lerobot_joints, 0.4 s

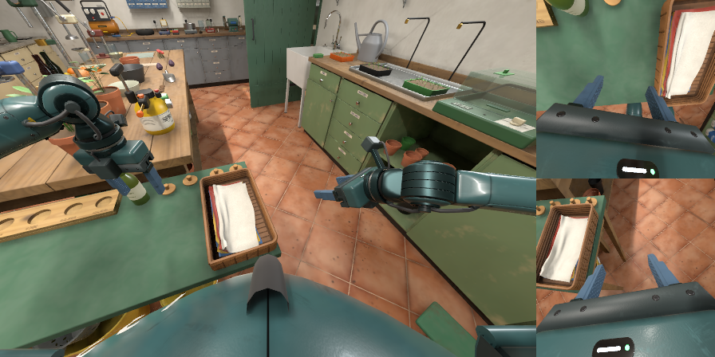R joints 97 70 -109 138 -134 44 51, 427 -165 948, 60 40 -69, 57 -82 1, 75. L joints 81 68 -70 117 -87 100 50, 393 299 980, 1 -3 -100, 2 -100 3, 75. Torso joints 366. Base. Head 0 45. Camera 110 0 1297, 71 0 -71, 0 -100 0
{"right_j1.pos": 96.6, "right_j2.pos": 70.0, "right_j3.pos": -109.4, "right_j4.pos": 137.6, "right_j5.pos": -133.8, "right_j6.pos": 44.3, "right_j7.pos": 51.2, "right_grip.pos": 68, "left_j1.pos": 80.6, "left_j2.pos": 68.3, "left_j3.pos": -69.9, "left_j4.pos": 117.0, "left_j5.pos": -87.2, "left_j6.pos": 100.3, "left_j7.pos": 49.7, "left_grip.pos": 68, "t1.pos": 366.2, "forward.pos": 0.0, "left.pos": 0.0, "turn_left.pos": 0.0, "pan.pos": 0.0, "tilt.pos": 45.0}

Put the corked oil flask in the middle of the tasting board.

{"right_j1.pos": 96.0, "right_j2.pos": 76.3, "right_j3.pos": -110.2, "right_j4.pos": 135.2, "right_j5.pos": -131.4, "right_j6.pos": 36.3, "right_j7.pos": 43.1, "right_grip.pos": 72, "left_j1.pos": 81.0, "left_j2.pos": 69.2, "left_j3.pos": -69.7, "left_j4.pos": 118.8, "left_j5.pos": -87.0, "left_j6.pos": 101.7, "left_j7.pos": 49.4, "left_grip.pos": 72, "t1.pos": 366.2, "forward.pos": 0.0, "left.pos": -0.1, "turn_left.pos": 0.0, "pan.pos": 0.1, "tilt.pos": 44.8}
